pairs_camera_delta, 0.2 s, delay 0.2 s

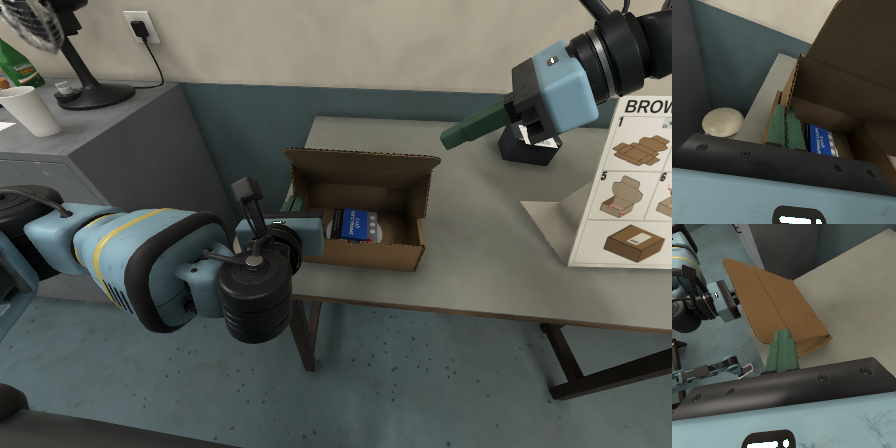R 150 -112 320, -66 24 71, 41 -68 61, 0. L -68 -37 431, 5 -52 85, 100 -2 -7, 2. Base. Head 8 47. Camera 1215, 0 -68 -73

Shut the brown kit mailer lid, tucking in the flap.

R: position x=-65 y=-6 z=+2 rotation rx=-1.5 ry=-4.1 rz=-7.2 grip=+1 | L: position x=+0 y=+1 z=+1 rotation rx=-0.7 ry=+0.1 rz=+0.1 grip=-2 | base forward=+0 left=+0 turn_left=+0.0
